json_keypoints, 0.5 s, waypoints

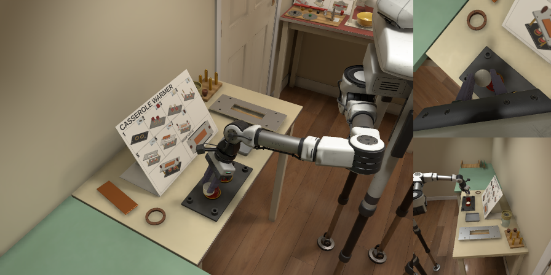R 687 358 95, 35 26 -90, 60 -80 0, 36. Base. Camera 479 1130 1011, 20 -72 -66, -97 -25 -1
{"arm": {"points": [645.3, 326.9, 202.8, 670.4, 380.2, 94.6, 704.0, 335.4, 94.8]}, "base": [0.0, 0.0, 0.000]}

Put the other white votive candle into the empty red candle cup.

{"arm": {"points": [639.9, 292.9, 192.4, 675.5, 330.9, 83.8, 687.5, 314.8, 84.0]}, "base": [0.0, 0.1, 0.000]}
